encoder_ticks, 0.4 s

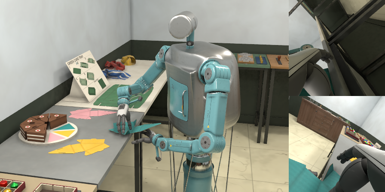R joints 22 43 -37 123 58 -51 0, 394 -90 826, -5 33 -94, 65 72 23, 96, tips 15 -13 123, 21 106 124, 4 106 125. L joints 22 23 -75 93 3 14 -72, 334 -110 768, 80 -60 -5, 60 80 -3, 96, tips 15 28 114, 21 -121 115, 4 -121 116. Torso joints 271. Base. Camera 990 1576 1598, -37 -88 -31, -92 39 0
2294,2543,1630,3444,2704,1468,2050,96,15,-13,123,21,106,124,4,106,125,2293,2310,1197,3107,2086,2211,1232,96,15,28,114,21,-121,115,4,-121,116,271,0,0,2048

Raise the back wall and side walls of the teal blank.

2304,2549,1633,3413,2742,1487,2015,96,16,-9,124,21,106,124,4,106,125,2294,2310,1196,3107,2086,2211,1232,96,15,28,114,21,-121,115,4,-121,117,271,0,0,2048
